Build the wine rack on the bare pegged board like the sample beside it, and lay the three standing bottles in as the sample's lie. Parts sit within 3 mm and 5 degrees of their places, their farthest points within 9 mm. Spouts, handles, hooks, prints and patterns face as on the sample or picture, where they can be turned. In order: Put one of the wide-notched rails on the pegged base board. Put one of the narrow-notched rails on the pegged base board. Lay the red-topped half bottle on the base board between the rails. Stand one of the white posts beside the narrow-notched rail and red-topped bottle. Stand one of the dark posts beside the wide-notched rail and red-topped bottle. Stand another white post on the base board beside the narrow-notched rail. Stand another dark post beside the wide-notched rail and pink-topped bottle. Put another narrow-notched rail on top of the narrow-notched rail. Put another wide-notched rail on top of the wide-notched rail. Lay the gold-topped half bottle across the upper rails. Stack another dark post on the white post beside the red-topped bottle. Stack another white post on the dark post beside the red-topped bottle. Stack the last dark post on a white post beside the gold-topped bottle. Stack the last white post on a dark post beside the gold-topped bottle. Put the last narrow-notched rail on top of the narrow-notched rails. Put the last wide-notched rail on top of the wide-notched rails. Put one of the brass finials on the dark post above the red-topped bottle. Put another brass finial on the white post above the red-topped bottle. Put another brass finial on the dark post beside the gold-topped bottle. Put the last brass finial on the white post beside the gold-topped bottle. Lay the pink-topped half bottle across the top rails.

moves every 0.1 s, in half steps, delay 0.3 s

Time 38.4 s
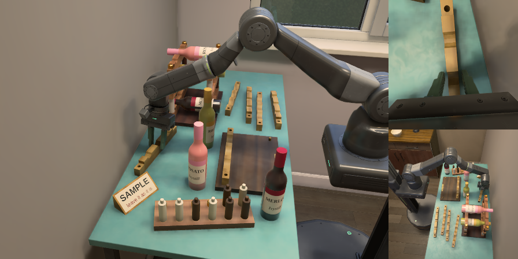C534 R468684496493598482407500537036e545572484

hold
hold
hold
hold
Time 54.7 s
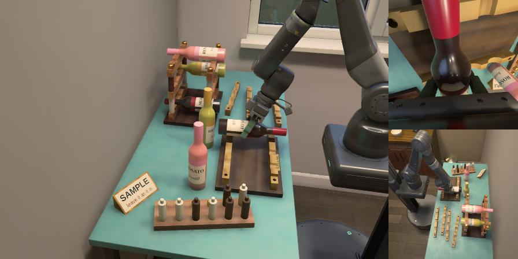C534 R544672499453587483487474404058e587528497

R502514499
R502508499
hold
hold
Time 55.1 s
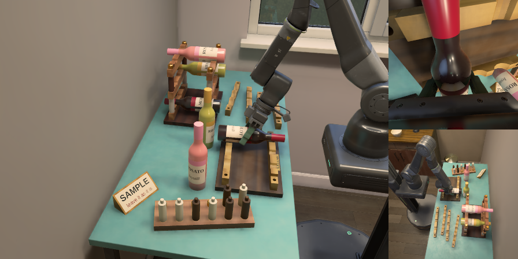C534 R544678499453587483488475404058e581533503

R502500499500500500513
hold
hold
hold
R504496498
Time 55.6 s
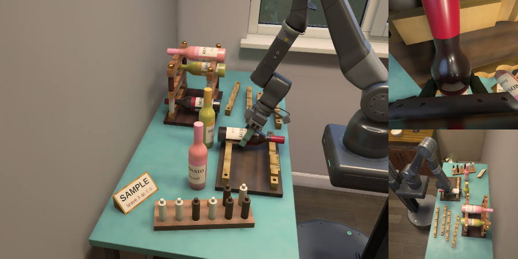C534 R544679499453587483487475404058e580534504

R514478502
R525456506
R531440509
R530436507498504501500
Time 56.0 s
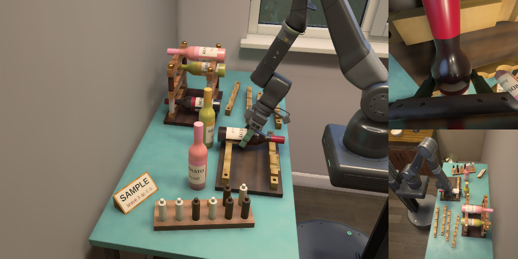C534 R544679499453587483487474404071e580534504

R518434500491512500500
R505436487484518499460
R496444469482518495460
R492456453480514490460
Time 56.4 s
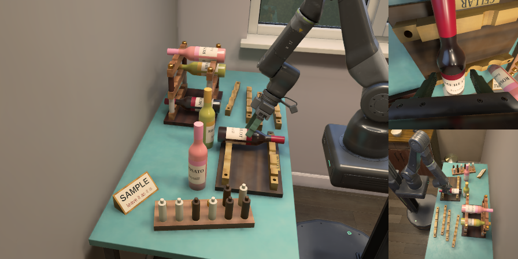C534 R550668501453586483487474404071e593525498

R489472436479510484500
R487484422479506479461
R487490413481504476500
R487494413486504471500
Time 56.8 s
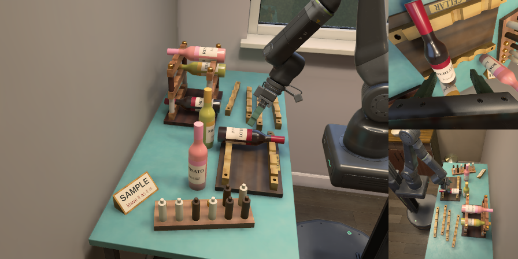C534 R550656495454586478474463411063e605518489

R487496413490506471500
R487496413495508471500
R489494414500510473500
R487494415503510474500
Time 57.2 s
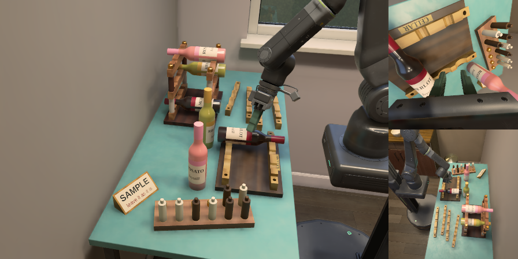C534 R547654477469589468464457417027e604517480

R486494416507512477500
R487496418510514480500
R487496419514518482500
R486494420515520486500
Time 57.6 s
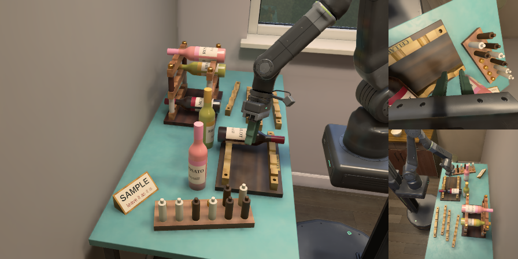C534 R544653459485594469451466420024e601518469

R484494421517522489500
R484498426521524492500
R486510444522526494500
R492524466520526495500
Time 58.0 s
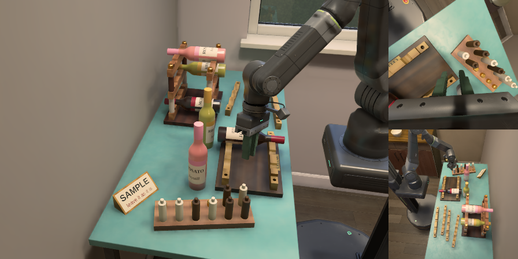C534 R540652441496598480438482424024e599521458

R497534486513520496500
R501534497507510496500
R502522504502504499500
hold
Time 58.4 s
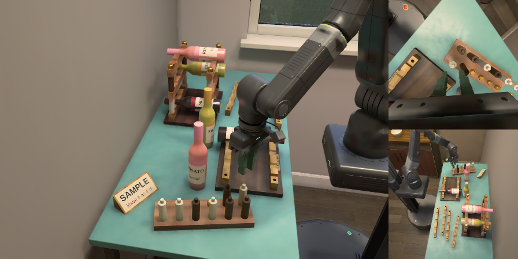C534 R538655428499600497424497435024e596525447

hold
R503498501500500500500
R503500501
R504516503
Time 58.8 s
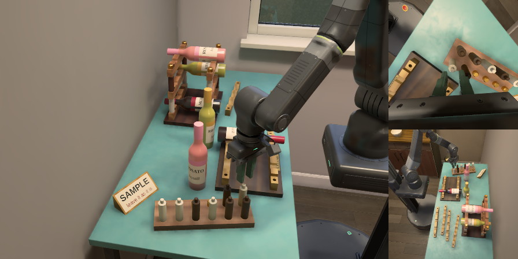C534 R537660428500600500421500439024e592528443

R504534505
R502542504
R502536504
R503520501
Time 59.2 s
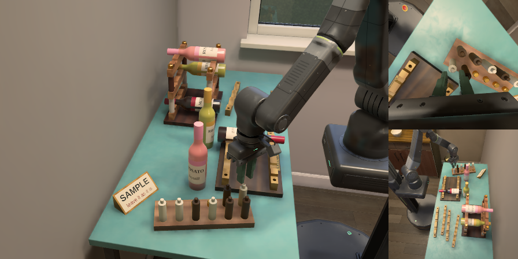C534 R538661428500600500421500439024e591528443

R503506501
hold
R502498504500502500476
hold
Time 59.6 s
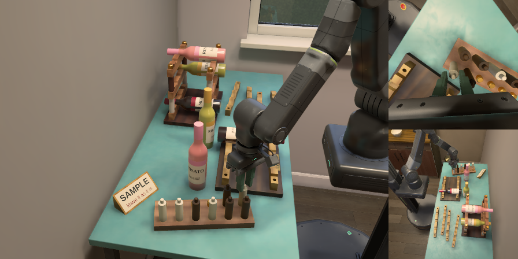C534 R538668428500600500421500439024e587532440

hold
hold
hold
hold
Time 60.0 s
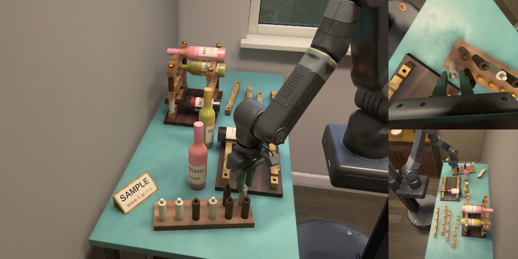C534 R538669428500600500420500440024e587532440

R503494501
R503478501
R502460504
R509450518501508502500
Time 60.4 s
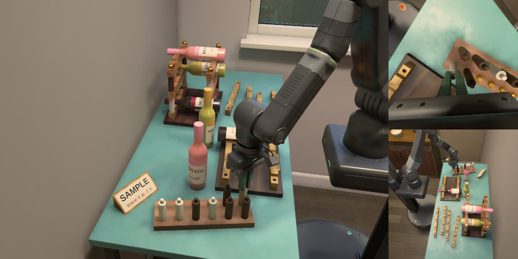C534 R538668428500600500420500440009e587532440

R519452540500516500500
R531462567500522500500
R538474588500524500500
R543478597500524500500
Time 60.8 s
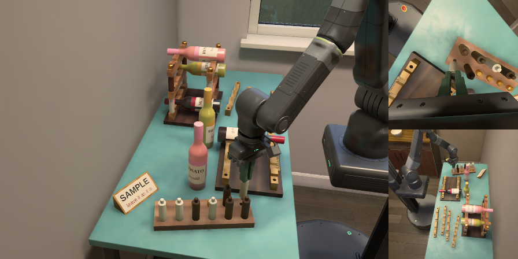C534 R539660431500600500418500443009e592528443

R544478599500524500500
R545478601502524499500
R545480601502524499500
R544480599502524499500
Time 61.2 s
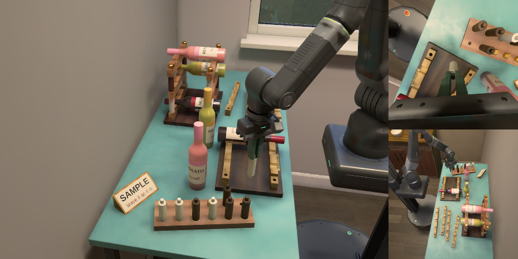C534 R547655449500600499409500458009e599521454

R544480599502524499500
R544478599502524499500
R544478599500524500500
R542478600500526500500
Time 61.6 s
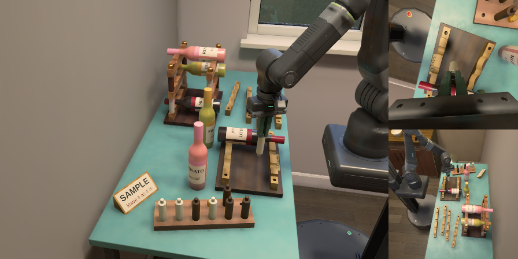C534 R556650470500600500403500475009e608516466

R542480600502524499500
R541480598504524498500
R540484592502522499500
R530502570502520499500
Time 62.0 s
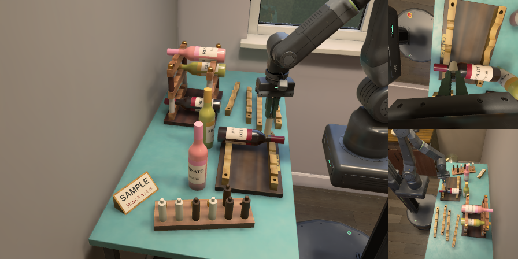C534 R565646492500600499400500494009e617513474

R518522547502518499500
R509538522502512499500
R504542507
R500526500
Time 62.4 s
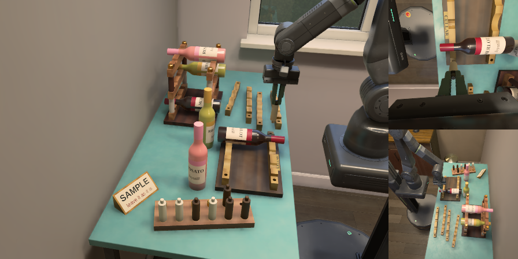C534 R572645509500600499400500510009e621512480

hold
R502500499
hold
R500502500
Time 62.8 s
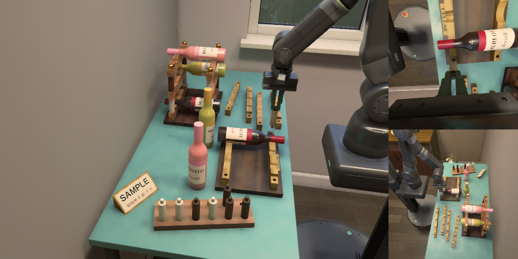C534 R573651511500600500401500513009e614514483

R499516498
R497532499
R497532499
R500526500
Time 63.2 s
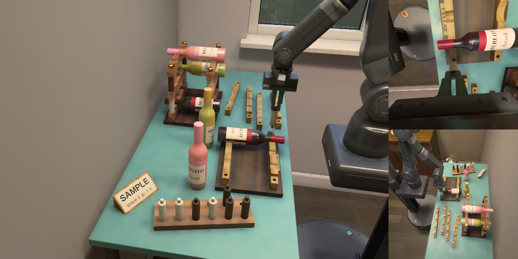C534 R573652511500600500401500513009e613515483

R502522499
R502524499
R502526499
R502528499
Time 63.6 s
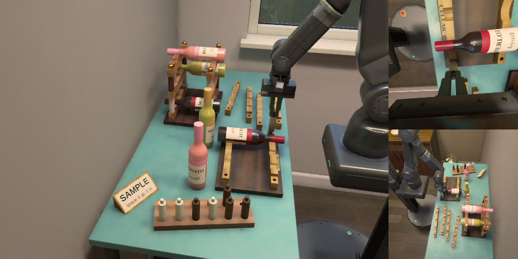C534 R572659511501600500401501513009e606517485

R502522499
R502518499
R502510499
R502502499
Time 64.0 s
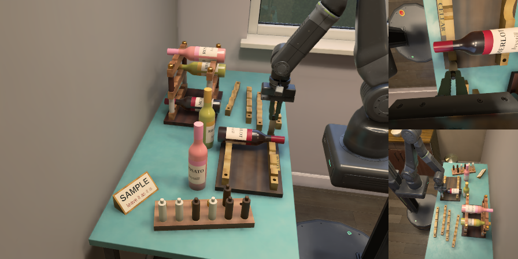C534 R572661510500600500401500513009e602519486

R502500499
hold
hold
R502500499500500500515
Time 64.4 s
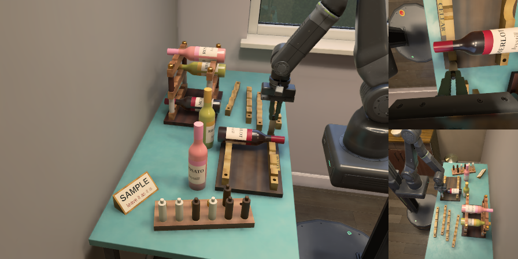C534 R572661510500600500401500513009e602519486

hold
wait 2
R500500500
hold
R500486500
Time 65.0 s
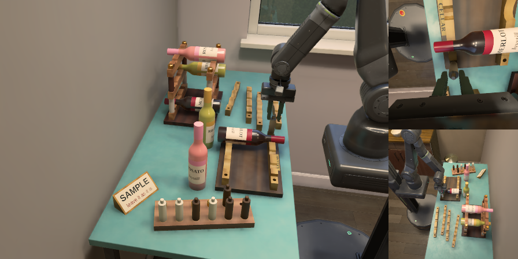C534 R573661510500600500401500513024e602519486

R500464500
R494454487
R484460468
R470474443
R457488421
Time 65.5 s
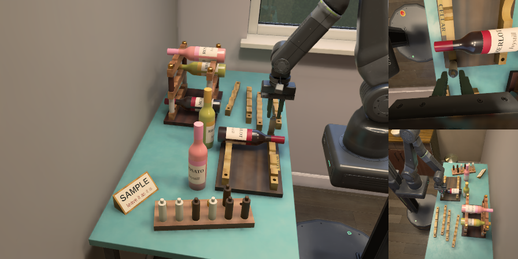C534 R572658510500600500401500513024e606517485

R449498409
R446500406
R446500404
R446500404
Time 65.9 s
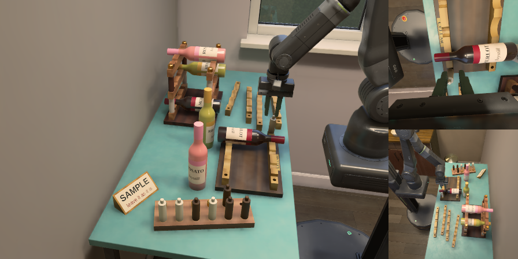C534 R566652499500600500401500513024e611515478

R446500404
R447500406
R447500406
R447500406
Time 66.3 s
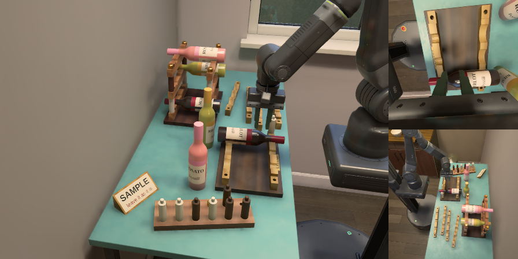C534 R555652479500600501401500513024e606517470

R447500406
R447498406
R447498406
R447498406
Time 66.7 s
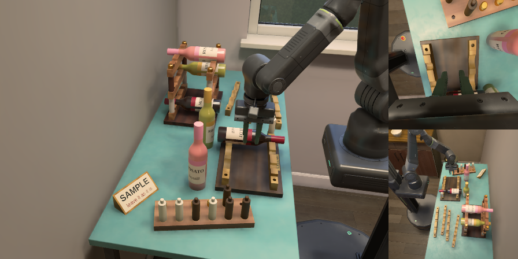C534 R543652458500600501401500513024e600520460

R453506416
R463516433
R477528458
R491538482
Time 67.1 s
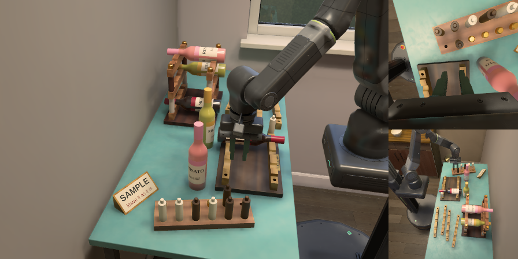C534 R532652438500600501401500513024e593525450

R499532498
R502516504
hold
R503498501
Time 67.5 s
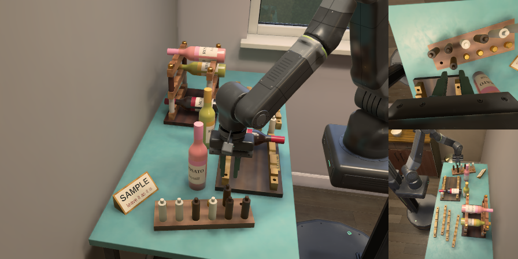C534 R526658427500600500401500513024e587531443

hold
hold
hold
R502498504
hold
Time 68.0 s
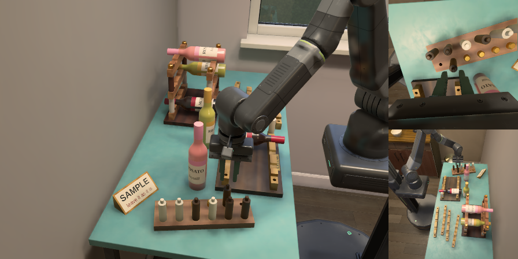C534 R526660427500600500401500513024e586532443

R502498504
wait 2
R504516503
R504534503
R503542501
R503536501
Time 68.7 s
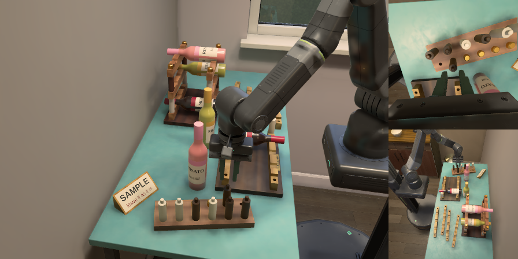C534 R526660428500600500401500513024e586532443

R503520501
hold
hold
R501498502501500502476
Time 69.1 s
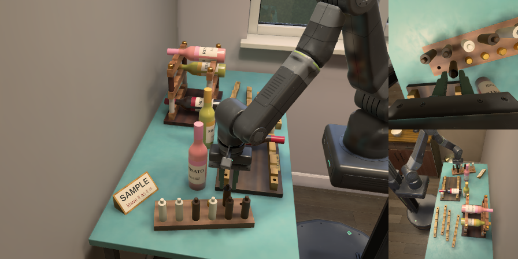C534 R526669428500600500401500513024e581536440

hold
hold
hold
hold
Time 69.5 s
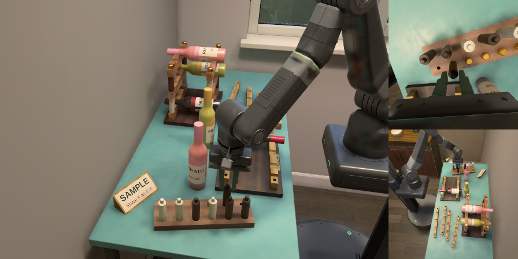C534 R526669428500600501401500513024e581536440

hold
R503494501
R503476501
R503456505
R503432516
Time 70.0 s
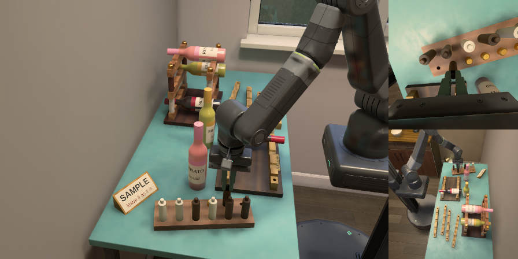C534 R526669428500600501401500513009e581536440

R505418533
R510428562
R512448590
R513464605
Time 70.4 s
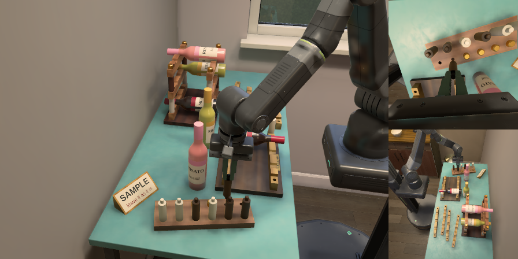C534 R526658430499600500401499513009e586532443

R513474609
R513478609500500500500
R513478609
R516478610
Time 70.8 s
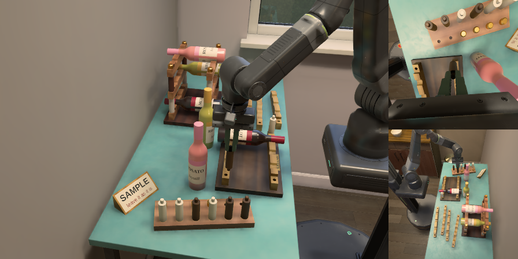C534 R528647449499600500401499513009e593524455

R513478609
R513478609
R513478609
R515478608
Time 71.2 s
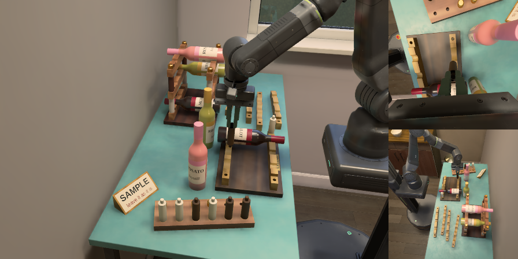C534 R531643472499600499401499513009e597520466

R513480609
R512488607
R512502599
R511534573
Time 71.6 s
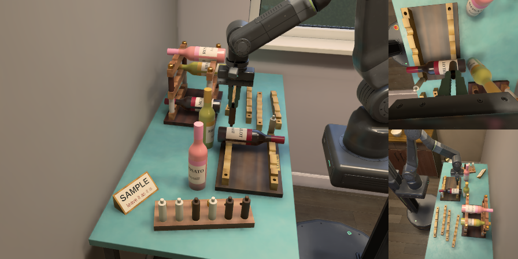C534 R533638496499600499401499513009e600519476

R506562544
R502566519
R502552504
R502526499
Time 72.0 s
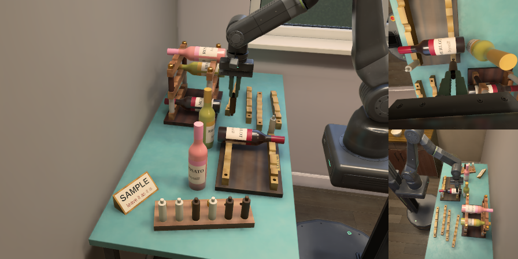C534 R535642514500600500401500513009e598520484

hold
R502498499
hold
hold
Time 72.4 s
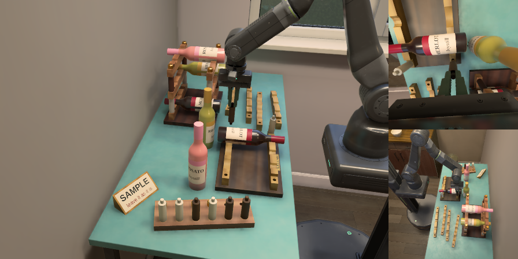C534 R535652516500600500401500513009e591524487

hold
hold
R501500497
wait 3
R504514498
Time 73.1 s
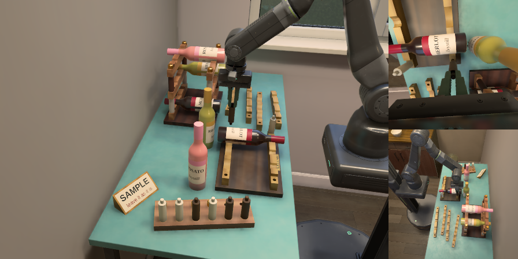C534 R535652516500600500401500513009e590524487

R504530498
R504532498
R503524501
R503520501
R502522499
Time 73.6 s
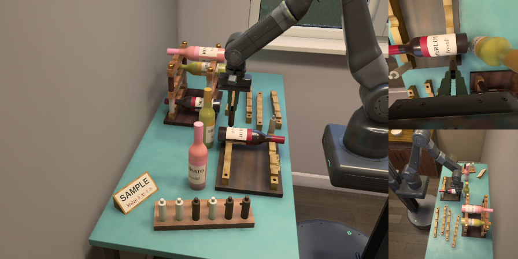C534 R535656515500600500401500513009e588525487

R504526498
R502528499
R502522499
R502516499
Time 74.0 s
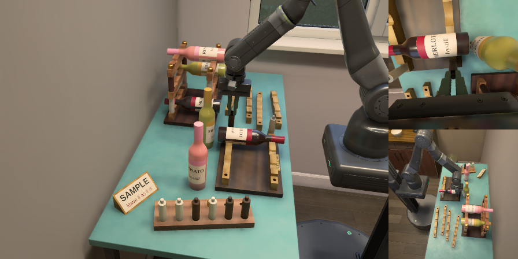C534 R535660516499600500401499513009e585528488

R502508499
R502500499
R502498499
hold
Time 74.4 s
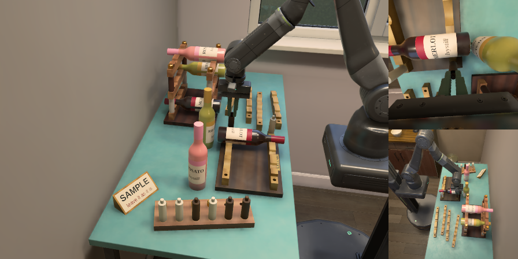C534 R535661515500600500401500513009e583528488

hold
R502498499500500500515
hold
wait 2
R502486499
